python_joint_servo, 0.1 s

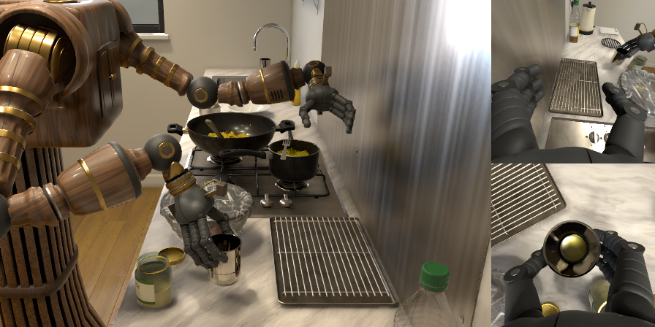R joints -15 47 133 21 -85 142, 455 -398 106, 50 -22 -84, -40 -92 0, 64, tips 0 -43 145, 23 35 146, 0 39 147, -23 34 146. L joints 54 -4 52 -115 91 -163, 725 -22 268, 5 -93 -38, -100 -5 0, 96, tips 0 57 145, 23 -56 147, 0 -56 147, -23 -56 147. Torso joints 870. Camera 496 -1295 647, 1 93 -36, 100 -1 1
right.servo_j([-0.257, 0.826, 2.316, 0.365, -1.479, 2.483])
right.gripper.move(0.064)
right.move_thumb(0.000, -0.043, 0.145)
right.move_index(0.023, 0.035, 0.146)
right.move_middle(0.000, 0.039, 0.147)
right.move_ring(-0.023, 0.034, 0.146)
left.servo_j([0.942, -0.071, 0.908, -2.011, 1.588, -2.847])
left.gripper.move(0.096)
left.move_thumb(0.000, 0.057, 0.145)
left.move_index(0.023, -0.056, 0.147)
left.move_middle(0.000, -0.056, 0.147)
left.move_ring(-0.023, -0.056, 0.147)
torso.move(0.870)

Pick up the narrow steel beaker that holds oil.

right.servo_j([-0.054, 0.639, 2.280, 0.364, -1.625, 2.218])
right.gripper.move(0.049)
right.move_thumb(0.000, -0.008, 0.135)
right.move_index(0.023, 0.015, 0.142)
right.move_middle(0.000, 0.013, 0.142)
right.move_ring(-0.023, 0.016, 0.142)
left.servo_j([0.943, -0.069, 0.903, -2.009, 1.587, -2.850])
left.move_thumb(0.000, 0.058, 0.145)
left.move_index(0.023, -0.056, 0.146)
left.move_middle(0.000, -0.056, 0.146)
left.move_ring(-0.023, -0.056, 0.146)
